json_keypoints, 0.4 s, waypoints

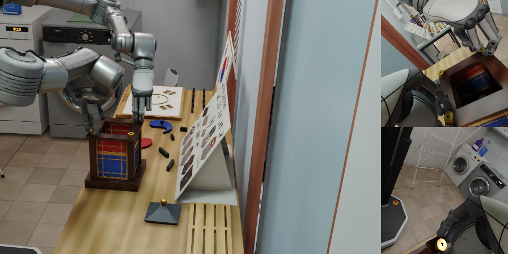R 459 -46 199, 2 0 -100, -57 82 -1, 24, tips 15 31 134, 25 71 136, 7 71 135, -11 44 71. L 579 80 201, -1 2 -100, -19 98 2, 24, tips 15 -31 134, 26 -71 135, 7 -71 135, -11 -44 71. Base. Camera 849 -1396 842, -6 91 -41, 100 9 4
{"right": {"points": [457.2, -45.6, 318.6, 471.9, -63.8, 198.8, 446.7, -27.6, 198.3], "thumb": [15.3, 30.5, 134.0], "index": [25.5, 70.9, 135.6], "middle": [6.9, 70.8, 135.2], "ring": [-11.0, 43.5, 70.7]}, "left": {"points": [580.0, 77.4, 321.2, 574.6, 101.5, 201.7, 582.9, 58.3, 200.7], "thumb": [15.3, -30.5, 134.2], "index": [25.8, -70.5, 135.4], "middle": [6.5, -70.9, 135.1], "ring": [-10.8, -43.6, 70.9]}, "base": [0.0, 0.0, 0.000]}

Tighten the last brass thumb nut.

{"right": {"points": [458.4, -43.1, 317.5, 481.3, -46.2, 197.7, 437.1, -41.2, 197.4], "thumb": [15.4, 30.2, 133.9], "index": [25.5, 71.2, 135.6], "middle": [6.9, 70.6, 135.2]}, "left": {"points": [577.0, 77.2, 318.5, 557.9, 89.3, 198.6, 595.8, 66.9, 198.4], "thumb": [15.1, -30.5, 134.2], "index": [25.8, -70.6, 135.4]}, "base": [-0.2, 0.0, 0.000]}
